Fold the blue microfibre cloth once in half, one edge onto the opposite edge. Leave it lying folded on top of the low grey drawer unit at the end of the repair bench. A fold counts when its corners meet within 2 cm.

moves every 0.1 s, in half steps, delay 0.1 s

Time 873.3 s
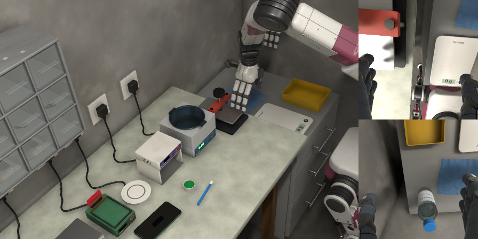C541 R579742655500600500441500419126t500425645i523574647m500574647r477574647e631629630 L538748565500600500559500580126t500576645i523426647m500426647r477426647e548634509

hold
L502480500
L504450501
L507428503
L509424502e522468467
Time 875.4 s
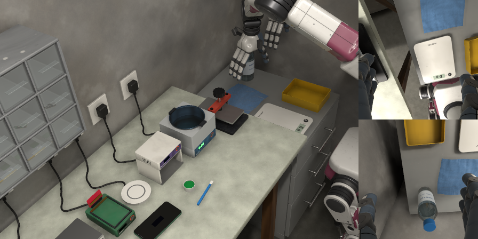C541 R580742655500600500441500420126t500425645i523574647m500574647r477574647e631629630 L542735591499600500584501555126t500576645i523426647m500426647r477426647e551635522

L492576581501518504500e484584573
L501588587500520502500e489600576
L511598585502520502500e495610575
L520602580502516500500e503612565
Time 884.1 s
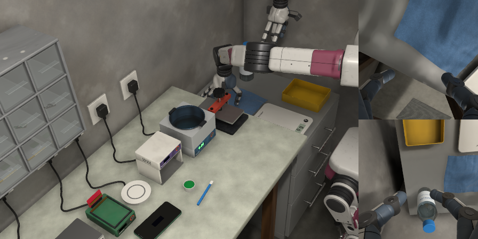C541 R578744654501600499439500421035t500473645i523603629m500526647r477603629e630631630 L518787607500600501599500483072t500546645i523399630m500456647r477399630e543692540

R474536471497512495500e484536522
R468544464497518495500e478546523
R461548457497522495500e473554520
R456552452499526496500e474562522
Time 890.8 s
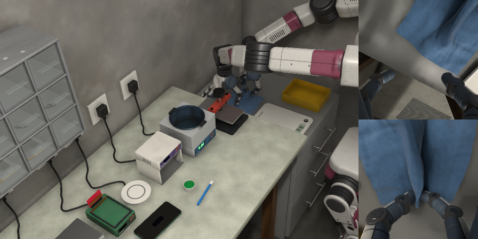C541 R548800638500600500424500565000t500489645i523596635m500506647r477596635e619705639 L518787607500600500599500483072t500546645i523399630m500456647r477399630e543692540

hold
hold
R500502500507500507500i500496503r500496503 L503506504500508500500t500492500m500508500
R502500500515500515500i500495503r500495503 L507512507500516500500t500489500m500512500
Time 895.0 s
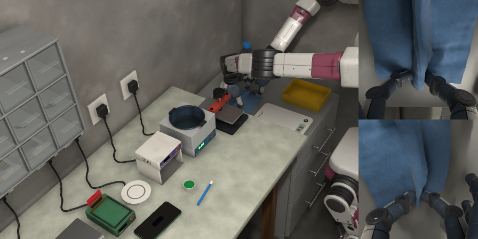C541 R548799638469591527431459559000t500489645i523577645m500506647r477577645e619690645 L525800612500600500577500436011t500515644i523397629m500487646r477397629e550703547

Lt500496501m500504501
Lt500496501m500504501
Lt500495500m500505500
Lt500495500m500505500
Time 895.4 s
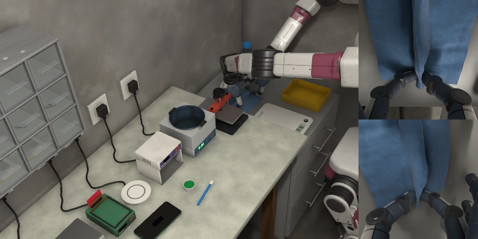C541 R548799638469591527431459559000t500489645i523577645m500506647r477577645e619691645 L525800612500600500577500436001t500511645i523397629m500492647r477397629e550703547

Lt500495500m500505500
L502506498t500498499m500502499
L502506498t500494498i500502502m500508497r500502502
Lt500491496i500506505m500514494r500506505
Lt500489495m500516493
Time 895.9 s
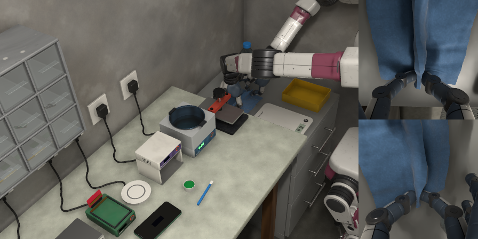C541 R548799638469591527431459559000t500489645i523577645m500506647r477577645e619691645 L525800612500600500577500436000t500509645i523397629m500492647r477397629e549703547

Li500506505r500506505
Li500506505r500506505
Li500506505r500506505
Li500507505r500507505
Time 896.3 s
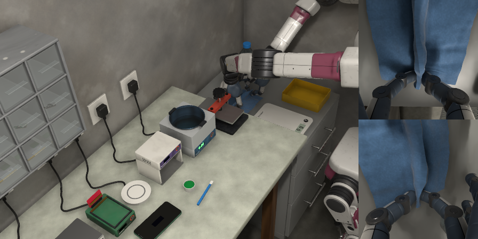C541 R548799638469591527431459559000t500489645i523577645m500506647r477577645e619690645 L525800612500600500577500436000t500509645i523405636m500493647r477405636e549703547

R498500502 L500502500i500506504r500506504
R493490507500496498500 L493490505503496504500i500503502r500503502
R484476513500494498500 L486478511507494507500i500504502r500504502
R479464518500490498500 L479464516512492508500
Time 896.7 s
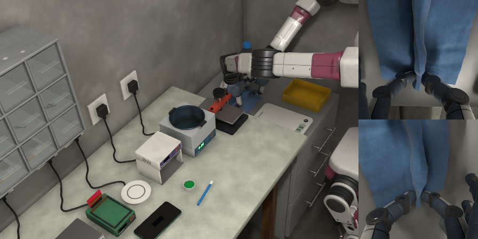C541 R547797639469591526429460558000t500489645i523577645m500506647r477577645e619689645 L524799612499600502578502438000t500509645i523411640m500493647r477411640e548700546

R478462521500488498500 L477458519514490507500i500503502r500503502
R476460523500488498500 L476454521514488509500i500504502r500504502
R474458524500488498500 L474454522514488509500
R476460523502488498500 L473454520514490507500i500502501r500502501
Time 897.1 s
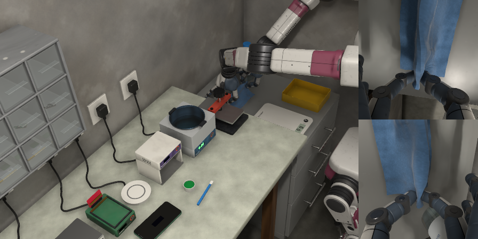C541 R543790643468592524425460553000t500489645i523577645m500506647r477577645e620686647 L520791616493599510582512443000t500509645i523415642m500493647r477415642e546695544

R478464521502490498500 L477460519512492508500i500502501r500502501e489480488
R481470518500492498500 L481468516509492506500i500503501r500503501e492484489
R485476515500494498500 L484474511509492504500i500502501r500502501e495486493
R491486508500496500500 L491484508i500502501r500502501
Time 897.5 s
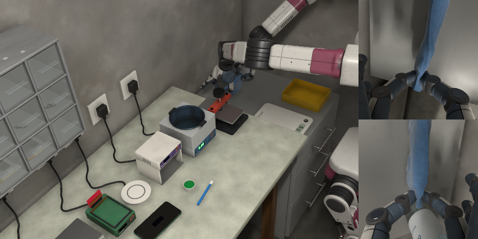C541 R538781648468592521420462546000t500489645i523577645m500506647r477577645e621683648 L514781621486597518585522451000t500509645i523419644m500493647r477419644e543689542

Li500503501r500503501
R500504500 Li500502501r500502501
Li500502500
Li500501500r500501500
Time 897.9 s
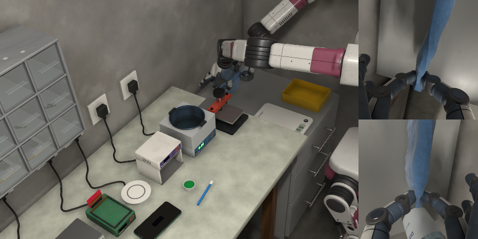C541 R537780648468592521420462545000t500489645i523577645m500506647r477577645e621683648 L513780621485597520585523453000t500509645i523422645m500493647r477422645e544689542

R502502498 L502502498500500502500
R507512495502500502500 L507512495503500504500
R512524489503500504500 L510522490505500503500
R516528487505500505500e500508502 L516528487505500505500
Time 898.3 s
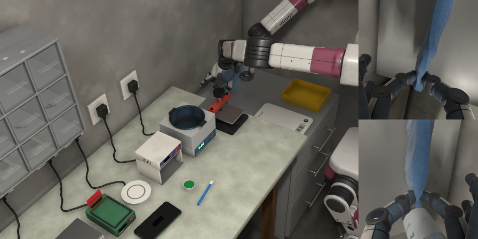C541 R537781648467592522420461545000t500489645i523577645m500506647r477577645e621683648 L514781621484597520585524453000t500509645i523423645m500493647r477423645e543688541

R519532484505500507500e500508500 L517532484505500507500
R523534481505500507500 L521534482505500507500
R524532479508500509500 L524532477508500509500
R530532476510500510500 L529532474508500511500
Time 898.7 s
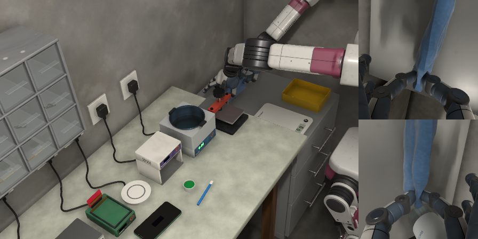C541 R542788644462589526422455543000t500489645i523577645m500506647r477577645e620684647 L518788617479594525583531454000t500509645i523423645m500493647r477423645e542687538

R533532473508500511500 L533532471508500511500e493498485
R533528471508500511500 L533528471508498509500
R529524472508500511500 L533524471508498509500
R529520474508502509500 L531520473508500509500
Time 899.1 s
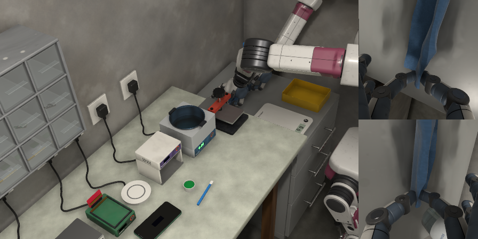C541 R548794638455584531426446540000t500489645i523577645m500506647r477577645e620687647 L525794611471591531581540457000t500509645i523423645m500493647r477423645e540688534

R530518476508502509500 L530518476508500509500
R526514478508500509500 L526516478508500509500
R521512482505500507500 L521510484507500507500
R510506490 L510506490
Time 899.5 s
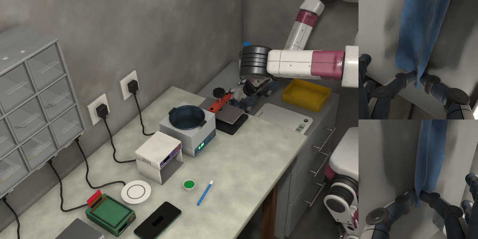C541 R554798633450579536430439537000t500489645i523577645m500506647r477577645e620691647 L531798606466587536578548459000t500509645i523423645m500493647r477423645e539692529

R504502497 L502502498
hold
hold
R500500500t500509496i500501500m500485493r500501500 Lt500491496i500499500m500515493r500499500
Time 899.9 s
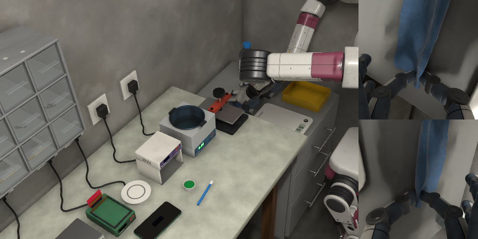C541 R555798633450578537431438537000t500490645i523577645m500506647r477577645e620691647 L532798606465586537578548460000t500509645i523423645m500493647r477423645e538692529

R502498500t500500498i500508496m500496496r500508496 L502498498t500500498i500492496m500504497r500492496
R502496498t500486500i500517491m500514500r500517491 L502496498t500515500i500486492m500486500r500486492
R504494497t500477500i500515491m500526500r500515491 L504494497t500523500i500482489m500475500r500482489
R507492493500500498500t500477500i500513491m500527500r500513491 L509492494t500524500i500485491m500474500r500485491
R512488489497500496500t500485500i500510492m500517500r500510492 L514488489498500498500t500516500i500490493m500484500r500489493
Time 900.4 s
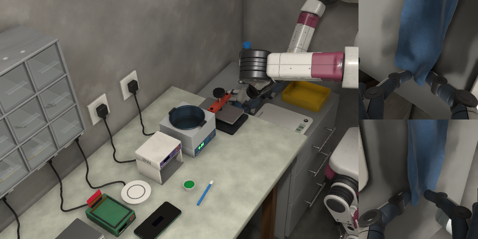C541 R556797632450578537431438537027t500477645i523592637m500521647r477592637e620690647 L532797605465586537578548460027t500523645i523408637m500478647r477408637e538692528

R516484487497500495500t500489500i500509493r500509493 L514482487495500495500i500492494r500492494
R514478489495500493500t500492500 L512476489493500493500
R505466495492498489500t500497500 L505466495490500490500
R496454503489498486500t500499500 L496456501489498486500
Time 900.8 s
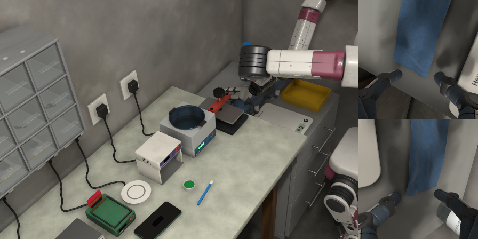C541 R559793630453582534428443539051t500464645i523602629m500533647r477602629e621686648 L535793603468589533579544458049t500534645i523398630m500467647r477398630e538688527

R492444510486498482500t500501500 L489446508486498480500
R488440511484496479500 L488440511484498479500
R488444511486496480500 L488442513484498481500
R489454508489498484500t500501500 L491454508487498484500
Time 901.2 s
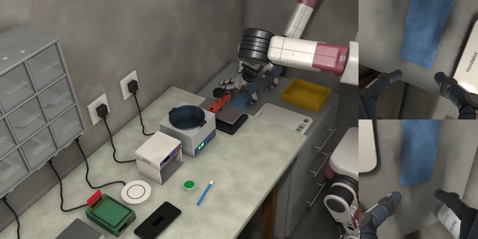C541 R557780631465591523419458542051t500464645i523603629m500533647r477603629e623670649 L533780604482596522585527455049t500535645i523397629m500467647r477397629e539673530

R495474503492498489500 L497474505492498489500
hold
R500498500
hold
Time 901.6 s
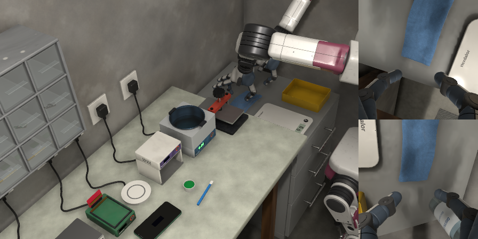C541 R556777632469593520417464543050t500465645i523603629m500533647r477603629e624668650 L533777605486597519587521455049t500535645i523397629m500467647r477397629e539672531

L500496498
L504482491502494498500
L511464482502488498500
L516452476502484498500e496466468
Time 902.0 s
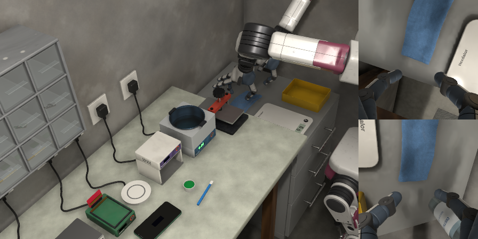C541 R556777632469593520417464543050t500465645i523603629m500533647r477603629e624668650 L533774603486597519588521458049t500535645i523397629m500467647r477397629e539671529

L521450473501482496500
R500502500 L533458469501486496500
L545466469502490498500
L558472464502492498500
